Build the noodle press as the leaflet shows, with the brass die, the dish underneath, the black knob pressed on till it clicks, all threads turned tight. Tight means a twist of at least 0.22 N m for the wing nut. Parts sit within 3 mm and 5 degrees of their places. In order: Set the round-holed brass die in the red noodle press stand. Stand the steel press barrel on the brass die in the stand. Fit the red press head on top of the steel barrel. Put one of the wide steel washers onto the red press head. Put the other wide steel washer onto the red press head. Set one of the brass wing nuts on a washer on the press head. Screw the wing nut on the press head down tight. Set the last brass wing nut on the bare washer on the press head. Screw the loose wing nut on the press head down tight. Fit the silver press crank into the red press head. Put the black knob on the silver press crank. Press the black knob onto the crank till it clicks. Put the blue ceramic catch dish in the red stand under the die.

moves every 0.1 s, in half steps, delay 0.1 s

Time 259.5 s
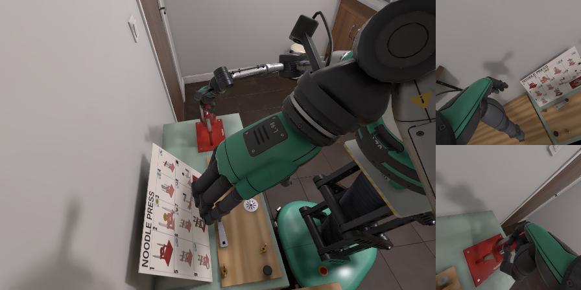C549 R475650433498600502434498575008t518530606i518562609m506544566r490542559l479540553e564619457 L503567290500600500599500515096t515512623i521394624m504394625r487393622l472396602e569577248

R500500500
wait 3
R502502499
hold
R501502498
R501500498
hold
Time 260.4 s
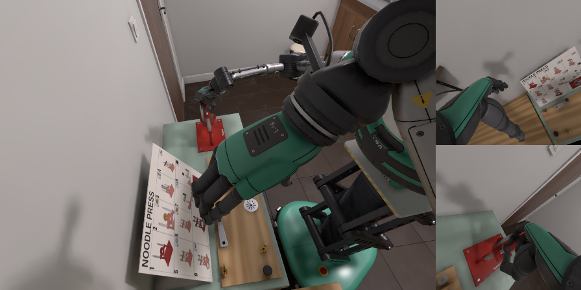C549 R475651433498600502434498575008t518530606i518562609m506544566r490542559l479540553e565619457 L503567290500600500599500515096t515512623i521394624m504394625r487393622l472396602e569577248

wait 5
R502500499
hold
R502502499
R500504500
R500508500
R500510500
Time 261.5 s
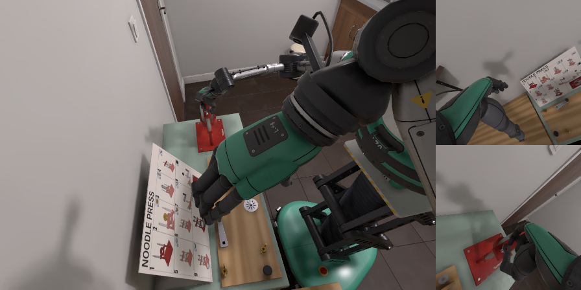C549 R476651432498600502434498575008t518530606i518562609m506544566r490542559l479540553e565619457 L503567290500600500599500515096t515512623i521394624m504394625r487393622l472396602e569577248

R500510500
R500510500
R502512499
R502512499
R500512500
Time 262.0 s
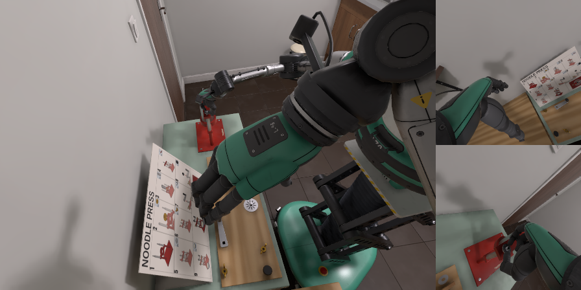C549 R476654432499600502434498575008t518530606i518562609m506544566r490542559l479540553e565620457 L503567290500600500599500515096t515512623i521394624m504394625r487393622l472396602e569577248

R500510500
R500510500
R500510500
R500510500
R500500500i501493497m500501499r500500499l500501500
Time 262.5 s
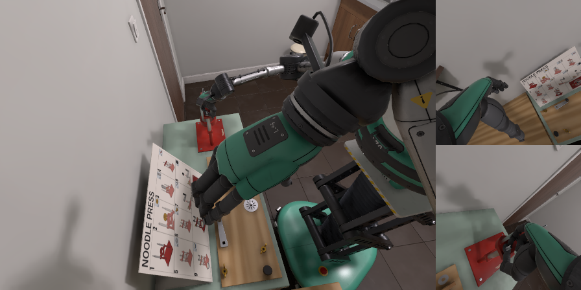C549 R476656432498600502434497575008t518530606i518562608m506544566r490542559l479540553e566620457 L503567290500600500599500515096t515512623i521394624m504394625r487393622l472396602e569577248

hold
Rm500500499l500501499
Rm500500499
hold
hold
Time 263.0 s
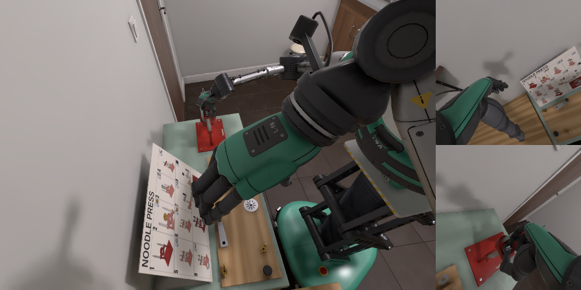C549 R476656432498600502434498575009t518530606i518562608m506544565r490542558l478541552e566620457 L503567290500600500599500515096t515512623i521394624m504394625r487393622l472396602e569577248

Rt500502499i501495498
Rt500501500i500498499
Rt500499500i500501500
Rt500498500
Rt500497500i500502500
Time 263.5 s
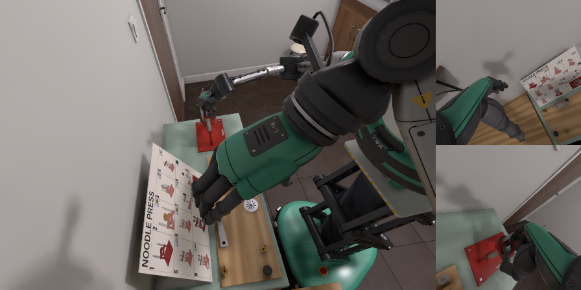C549 R476656432499600502434498575009t518529607i518562608m506545565r490542558l478541552e566620457 L503567290500600500599500515096t515512623i521394624m504394625r487393622l472396602e569577248

Rt500497500i500503500
Rt499494500i499507500m500500501r500500501l500500501
Rt498491502i498510500m500499505r500500502
Rt499492501i499507500m500499507l501497503
Rt499495500i499504500m500500506r500497504l500499503
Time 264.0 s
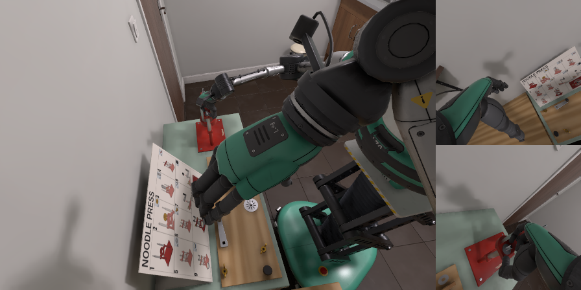C549 R476656432498600502434498575022t517521607i517571608m506544568r490542559l478541553e566620457 L503567290500600500599500515096t515512623i521394624m504394625r487393622l472396602e569577248

R502500499i500500499m500500504r500498504
R502494499i500499499r500498503l500500502
R502486499t500503500m500500502r500501504l501499504
R504468501i500498500m500500501r500501502l501499503
R510452497502502499500t500501500i500499501r500501502
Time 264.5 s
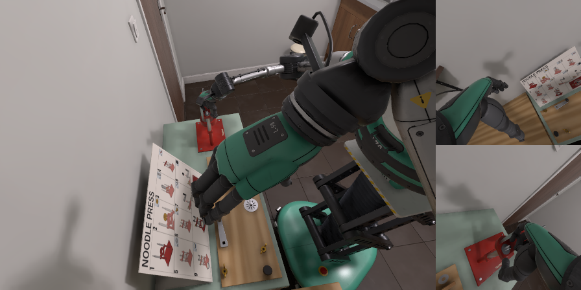C549 R476655432499600502434498575024t516519607i517572607m506544574r490540565l479539558e566620457 L503567290500600500599500515096t515512623i521394624m504394625r487393622l472396602e569577248

R523444484503506497500
R532450467504508493500t500502499i500497499m500500499r500500499l500500499
R527480445506512490500t500501500i500500499m500500501r499500500l500500501
R515516432507514488500t501502500i500501500l500500501
R501554425509516487500m500500501r500500501e450528437
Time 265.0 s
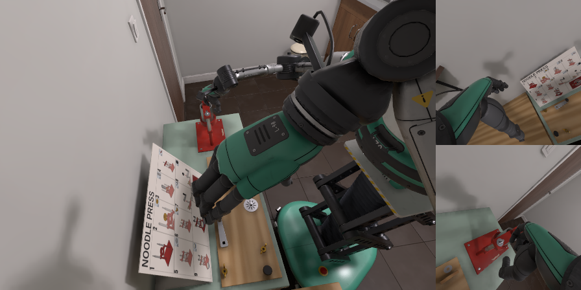C549 R482645425503600505439498580021t516521606i517570607m506544574r490540566l479539559e562619455 L503567290500600500599500515096t515512623i521394624m504394625r487393622l472396602e569577248

R490574430509516487500e453516438
R484590440509516487500e456516437
R483594451509516487500e466524435
R485600459507516488500e473532431
R487602466507514488500e480530431
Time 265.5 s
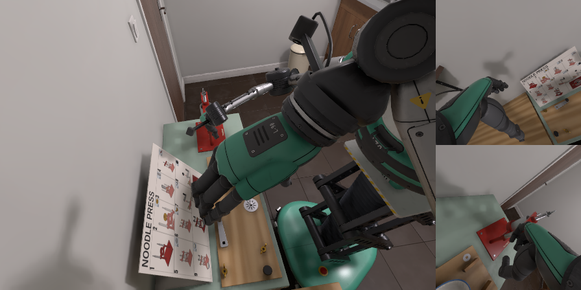C549 R479666410516598512451498587020t517522606i517571608m506544575r490540566l478539560e550625438 L503567290500600500599500515096t515512623i521394624m504394625r487393622l472396602e569577248

R489608474507514488500e484530432
R490608480506514490500e486528431
R494596487504512493500
R496578493503508495500
R499552498501504498500
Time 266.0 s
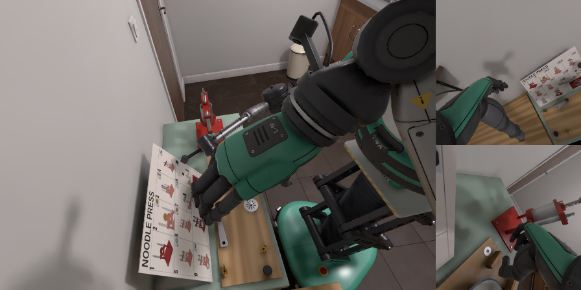C549 R477691405527595514461497592020t517522606i517571608m506544575r490540566l478539560e546632421 L503567290500600500599500515096t515512623i521394624m504394625r487393622l472396602e569577248

R500530500
hold
hold
hold
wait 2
R500500500
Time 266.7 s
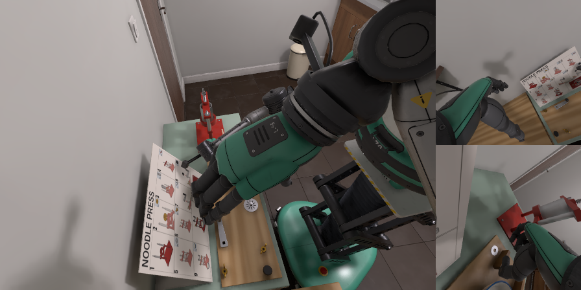C549 R477697404528595514462497593020t517522606i517571608m506544575r490540566l478539560e546634417 L503567290500600500599500515096t515512623i521394624m504394625r487393622l472396602e569577248

R500502500
R501506498
R501508498
R502510499
R500510500
R500512500
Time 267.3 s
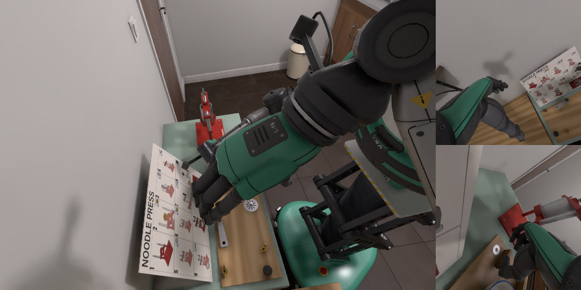C549 R477698404528595514462497593020t517522606i517571608m506544575r490540566l478539560e546634416 L503567290500600500599500515096t515512623i521394624m504394625r487393622l472396602e569577248

R500512500
R502512499
R502512499
R502512499
R502512499
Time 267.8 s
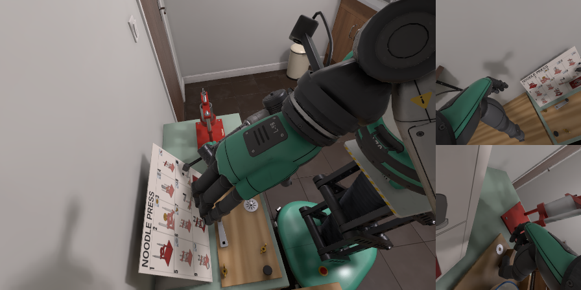C549 R477701404528595514462497593020t517522606i517571608m506544575r490540566l478539560e546635415 L503567290500600500599500515096t515512623i521394624m504394625r487393622l472396602e569577248

R501510498
R499510498
R500512500
R500512500
R502512499
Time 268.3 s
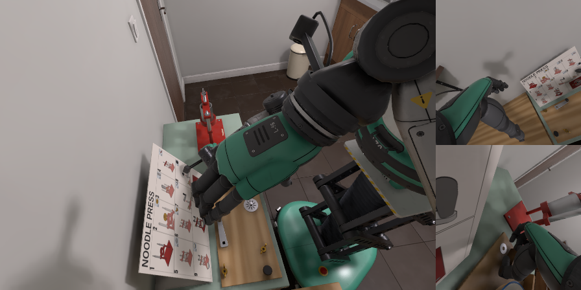C549 R477704404528595514462497593020t517522606i517571608m506544575r490540566l478539560e546636413 L503567290500600500599500515096t515512623i521394624m504394625r487393622l472396602e569577248

R502512499
R500512500
R500510500
R500500500
hold
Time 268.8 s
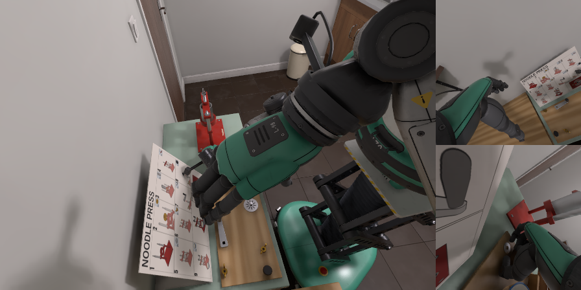C549 R477707404527595514462497593020t516523606i517571607m506544575r490540566l478539560e546636412 L503567290500600500599500515096t515512623i521394624m504394625r487393622l472396602e569577248

hold
hold
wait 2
Rt500501500i500499500
Rt501505500i501495500
hold
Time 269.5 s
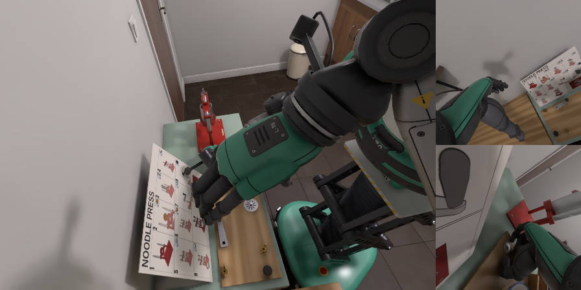C549 R478707404528595514462497593020t517523606i517571608m506544575r490540566l478539560e546637412 L503567290500600500599500515096t515512623i521394624m504394625r487393622l472396602e569577248

Ri501495500
Ri500495500
Rt500501500i500495500
Rt500502500i500495500
Rt500503500i500495500
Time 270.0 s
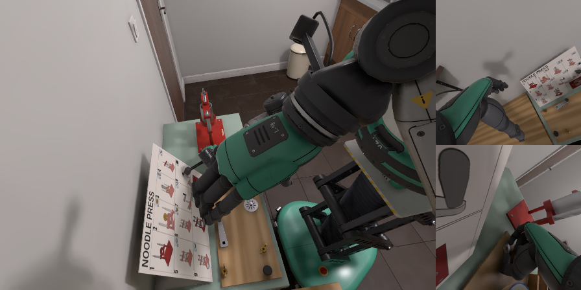C549 R478707404528595514462497593011t517528606i518563608m506544575r490540566l478539560e546637412 L503567290500600500599500515096t515512623i521394624m504394625r487393622l472396602e569577248

R502502499t500504500i500495500
Rt500501499i500499499m500500499
Rt501503498i501497498m500500497r500500498l501500498
Ri501496498r500500497
R500500500t500503499m500500497r500500497l501500497
Rt500502499m500500497r500500497
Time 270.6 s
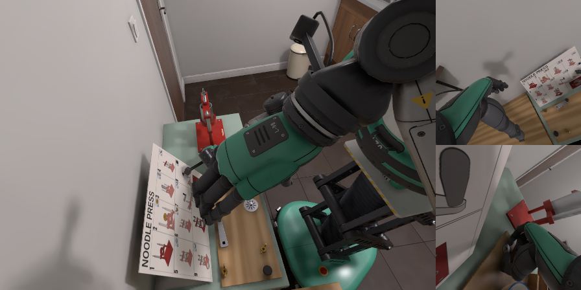C549 R478707404527595514462497593008t518530606i518562608m506544572r490540564l479539558e546637412 L503567290500600500599500515096t515512623i521394624m504394625r487393622l472396602e569577248

Rm500500497r500500497l500500497
hold
Rm500500497r500500497l500501498
R501502502
R500500500m500500497r500501498l500501498
R500498500
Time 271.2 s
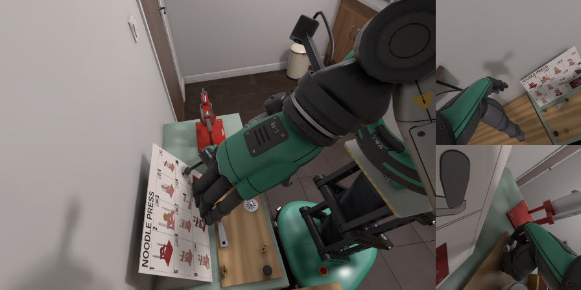C549 R478707404527595514462497593008t518530607i518562608m506544567r490540559l479540554e546637412 L503567290500600500599500515096t515512623i521394624m504394625r487393622l472396602e569577248

R501494502i501496498m500501498r500501499l500501499
R503482503t499500499i500497498m500501500r499501499
R511466503500498500500m500500502r500501501l500500501
R531448506500494500500
R549436512500490500500t500501499l501499502
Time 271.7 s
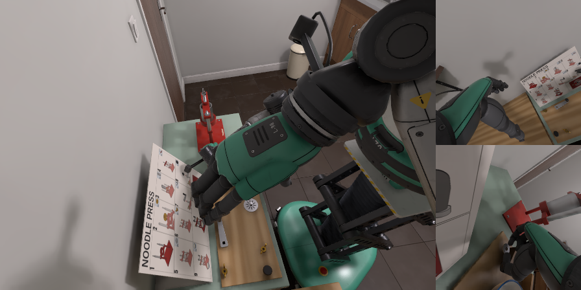C549 R479702404527595514461497592009t518529607i518562608m506544566r490542559l478541553e547636415 L503567290500600500599500515096t515512623i521394624m504394625r487393622l472396602e569577248

R564426522499482498500m500500501r500500501
R568418530499476498500t500502499i500498500
R564414539499472498500t500500501i499501501m500500504r500499503l500500502e537466602
R546434531499480498500t500504501i500497502m500500507r500498506l500499505e526464574
R521468517t500504501i500496501m500500506
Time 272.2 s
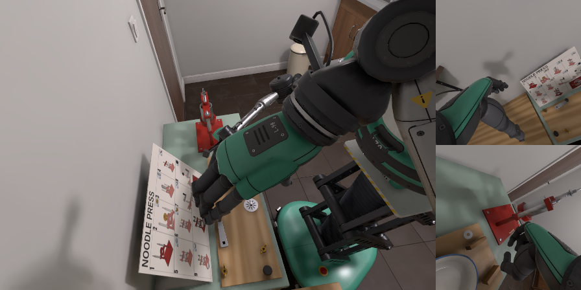C549 R494683411523595519445497584006t517531606i518560607m506544569r490541562l479540556e556634438 L503567290500600500599500515096t515512623i521394624m504394625r487393622l472396602e569577248

Rt500505500i500495500
Rt500504500i501494500
hold
R500498500t500502500
Rt500499499i499506499
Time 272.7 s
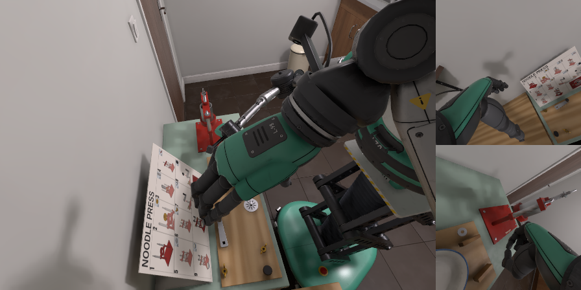C549 R495681412524595519444498583000t517537607i519552609m506544574r490540566l479539559e557631443 L503567290500600500599500515096t515512623i521394624m504394625r487393622l472396602e569577248

R497500495500502500500t500493499i498512499
R493504487499508502500t500487500i498516500e487496489
R481520476497516505500t499488501i498514500e480504470
R467540469496522507500t500491502i499508500e476516450
R453558463494528508500t500496500e473524429
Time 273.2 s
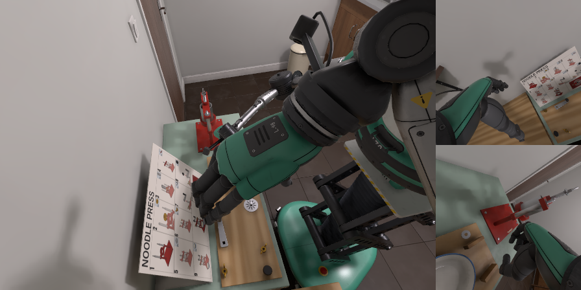C549 R493684408524596516450498587017t517525607i517570608m506544574r490540566l479539559e555631440 L503567290500600500599500515096t515512623i521394624m504394625r487393622l472396602e569577248

R444564467494530508500
R441560472494526508500
R443548480496522509500
R460530490
R480518495499506504500
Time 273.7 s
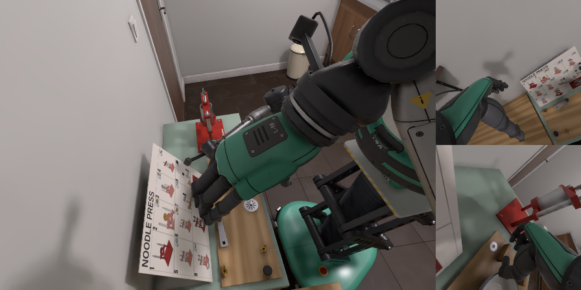C549 R479698401521598507471499596021t517522606i517571608m506544574r490540566l479539559e548635421 L503567290500600500599500515096t515512623i521394624m504394625r487393622l472396602e569577248

R494508500
hold
hold
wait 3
R501502502
R501506502
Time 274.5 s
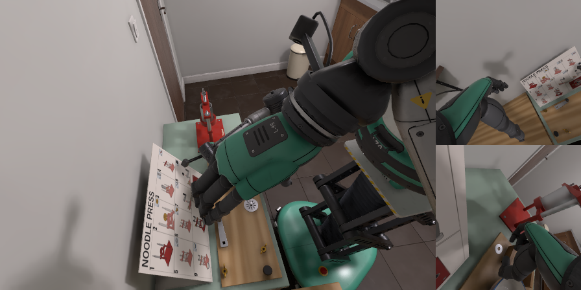C549 R477699401520598506472499596021t517522606i517571608m506544574r490540566l479539559e547635417 L503567290500600500599500515096t515512623i521394624m504394625r487393622l472396602e569577248

R500510500
R499510498
R500510500
R501512502
R501512502
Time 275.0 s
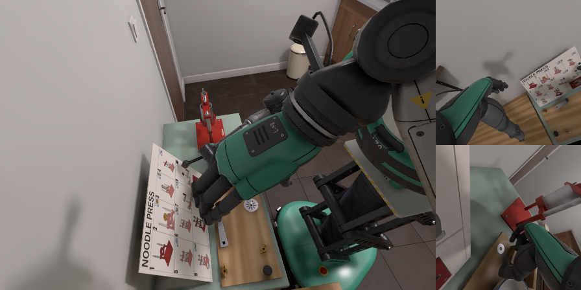C549 R477701401520598506472499596021t517522606i517571608m506544574r490540566l479539559e547636416 L503567290500600500599500515096t515512623i521394624m504394625r487393622l472396602e569577248

R498512501
R498512501
R500512500
R500512500
R500512500
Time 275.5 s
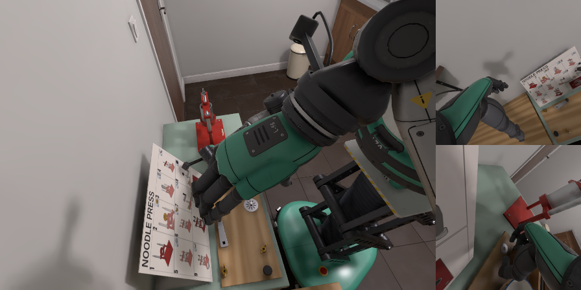C549 R477705401520598506472499596021t517522606i517571608m506544574r490540566l479539559e547636415 L503567290500600500599500515096t515512623i521394624m504394625r487393622l472396602e569577248

R500510500
R500510500
R500510500
R500498500
R500498500
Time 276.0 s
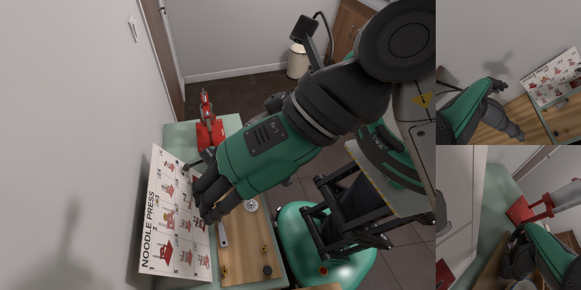C549 R477707401519598506472499596020t517522606i517571607m506544574r490540566l479539559e547637413 L503567290500600500599500515096t515512623i521394624m504394625r487393622l472396602e569577248

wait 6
R502502499
hold
R502504499
hold
hold
Rt500501500
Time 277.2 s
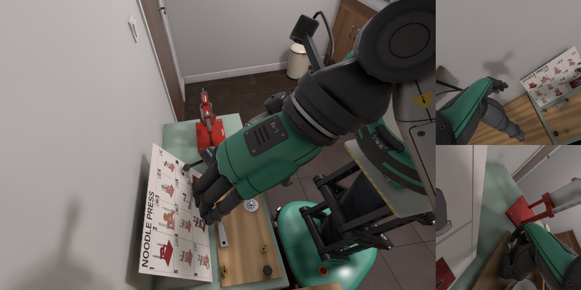C549 R477707401519598507472499596021t517522606i517571607m506544574r490540566l479539559e547637414 L503567290500600500599500515096t515512623i521394624m504394625r487393622l472396602e569577248

Rt500505500i500496501
R500502500
Ri500495501
Rt500502500i500495500
Ri500495500
Rt501502500i501495500
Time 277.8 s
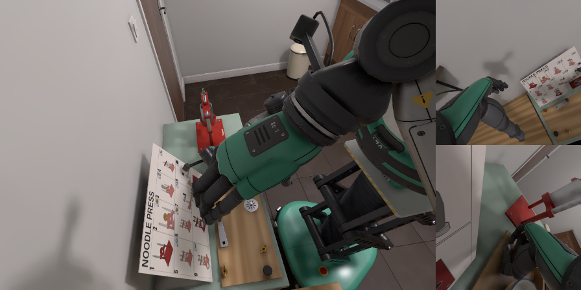C549 R477707402519598507472499596012t517528606i517566607m506544574r490540566l479539559e547637414 L503567290500600500599500515096t515512623i521394624m504394625r487393622l472396602e569577248

Rt501503500i501496501
Rt500503500i500496501
Rt500499500i499500500
R502502499t500502499i500498499m500500499r500501499l500500499
Rt500503498i500497498m500500497r500500497l500500497
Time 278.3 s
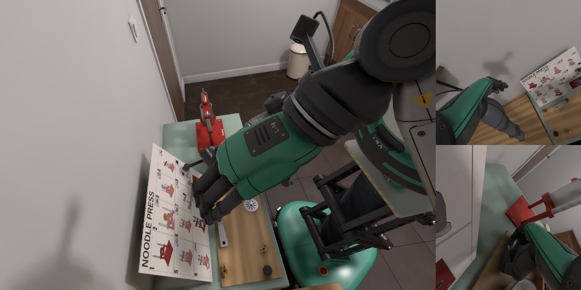C549 R477707401519598506472499596009t517529607i518562607m506544574r490540566l479539559e547637414 L503567290500600500599500515096t515512623i521394624m504394625r487393622l472396602e569577247

Rt500504499i500496499l501500497
Rm500500497r500500497
Ri501495499m500500497r500500497l501501498
Rm500500497l500500498
Rm500500497r500500497l500500498
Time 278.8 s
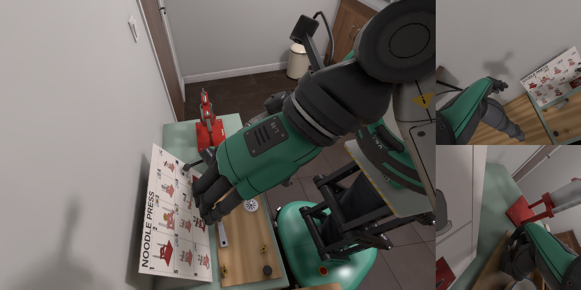C549 R477707401519598506472499596008t517530607i518562608m506544569r491540561l479540555e547637414 L503567290500600500599500515096t515512623i521394624m504394625r487393622l472396602e569577247

hold
R500500500t500503498m500500497r499501498l500501498
hold
R500496500
R501490502m500501499r500501499l500501499
R501484502
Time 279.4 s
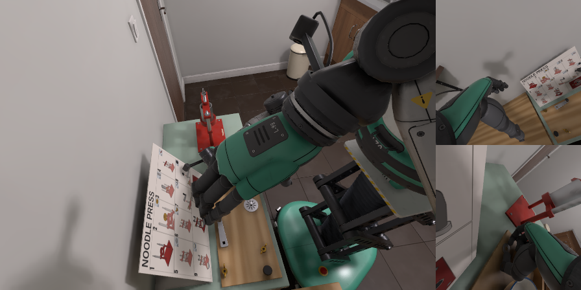C549 R477707401520598506472499596008t518530607i518562608m506544565r490541558l479540553e547637414 L503567290500600500599500515096t515512623i521394624m504394625r487393622l472396602e569577248

R500476500
R499474498
R500478500
R500486500
hold
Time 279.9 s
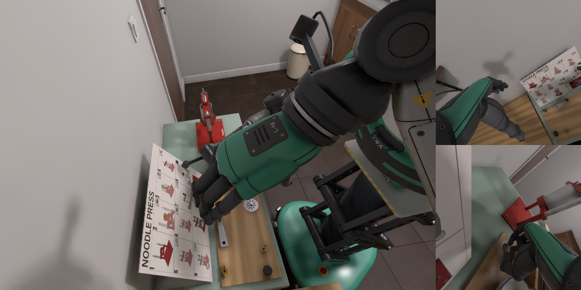C549 R477702401519598506472499596008t518530607i518562608m506545564r490541558l478541552e547636416 L503567290500600500599500515096t515512623i521394624m504394625r487393622l472396602e569577248

hold
hold
Ri501495497r500501500l501499501
hold
hold
hold
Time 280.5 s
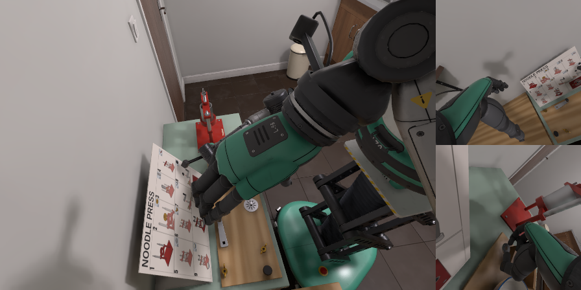C549 R477701401520598506472499596008t518530607i518562608m506545564r490542558l479540553e547636416 L503567290500600500599500515096t515512623i521394624m504394625r487393622l472396602e569577248

hold
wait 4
R511490503500498500500
R524478506500496500500
R542458511500490500500
R558442518500484500500
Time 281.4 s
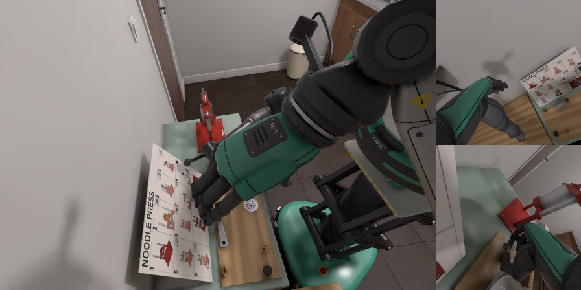C549 R480698402519598507470499595008t518530607i518562608m506545564r490542558l479540553e548636420 L503567290500600500599500515096t515512623i521394624m504394625r487393622l472396602e569577248

R565426526500476500500
R565422533501472498500e538472595
R556418541501470498500
R550418549501470498500
R540418558499470498500
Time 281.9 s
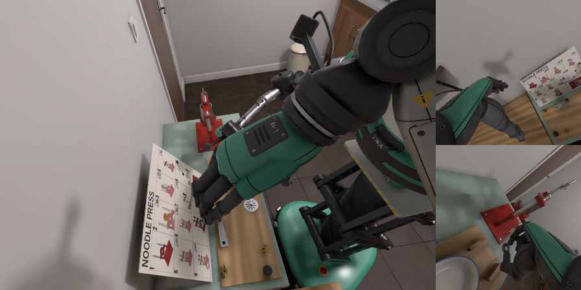C549 R495680410516598512450498586008t518530607i518562608m506545564r490542558l479540553e557632442 L503567290500600500599500515096t515512623i521394624m504394625r487393622l472396602e569577247

R529418563499470498500
R519418570499470498500
R509422574499470498500
R499426581499470498500
R488428586499470498500
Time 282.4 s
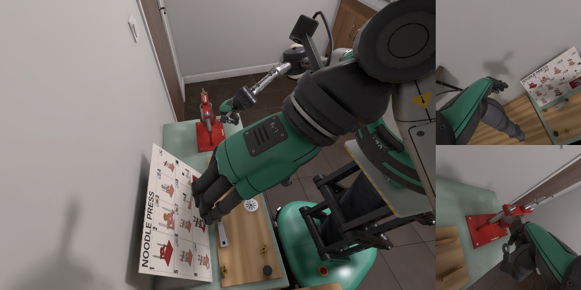C549 R500660426514598515429499570008t518530607i518562608m506545564r490542558l479540553e570617461 L503567290500600500599500515096t515512623i521394624m504394625r487393622l472396602e569577247

R478434587500470500500
R471440586500470500500
R463450586500470500500
R455456587500470500500
R446466585501470502500
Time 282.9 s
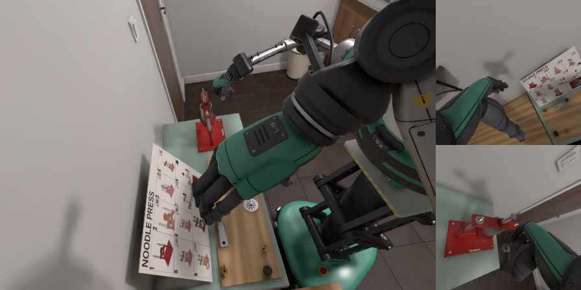C549 R493645448510598518413500549008t518530607i518562608m506545564r490542558l479540553e583600471 L503567290500600500599500515096t515512623i521394624m504394625r487393622l472396602e569577247

R439476582501470502500
R431492576500472500500
R426510565500474500500
R431530545501480502500
R444538529501486502500
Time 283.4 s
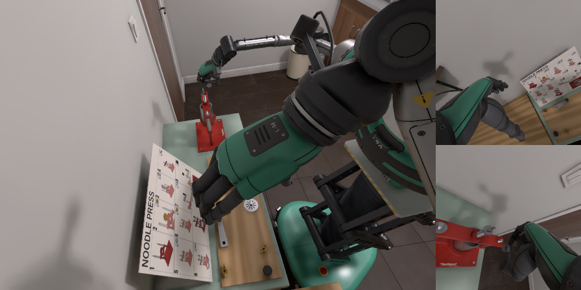C549 R477642467506598520404500527008t518530607i518562608m506545564r490542558l479540553e582601470 L503567290500600500599500515096t515512623i521394624m504394625r487393622l472396602e569577247

R466534513501492502500
R485522504
R496512499
hold
R499502498
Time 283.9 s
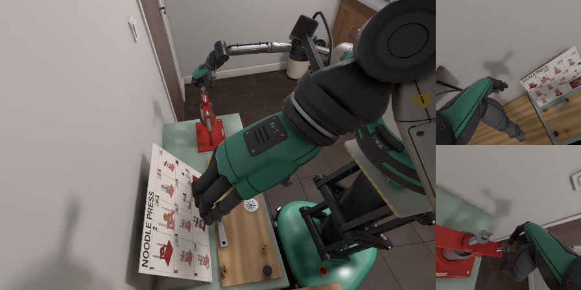C549 R470648470504598520402499522008t518530607i518562608m506545564r490542558l479540553e577606468 L503567290500600500599500515096t515512623i521394624m504394625r487393622l472396602e569577247

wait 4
R500500500
R500502500
R501506502
R501510502
R501510502e501494502
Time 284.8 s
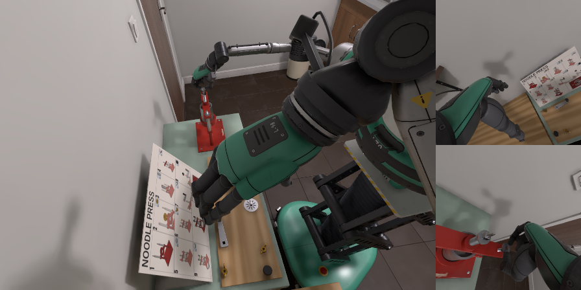C549 R470649470504598520402499522008t518530607i518562608m506545564r490542558l479540553e576606467 L503567290500600500599500515096t515512623i521394624m504394625r487393622l472396602e569577247

R500510500
R500510500
R500512500
R500512500
R500510500
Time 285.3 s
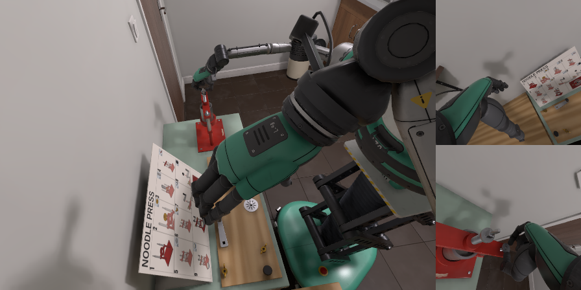C549 R470652470504598520402499522008t518530607i518562608m506545564r490542558l479540553e577606468 L503567290500600500599500515096t515512623i521394624m504394625r487393622l472396602e569577248

R500510500
R500510500
R500512500
R500512500
R500512500
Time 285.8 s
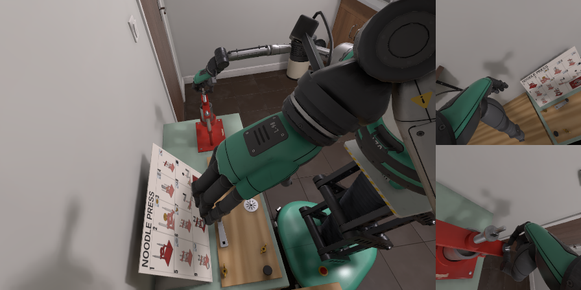C549 R470655470504598520402499522008t518530607i518562608m506545564r490542558l479540553e577607468 L503567290500600500599500515096t515512623i521394624m504394625r487393622l472396602e569577248

R500510500
R500500500
Rl500499500
hold
hold
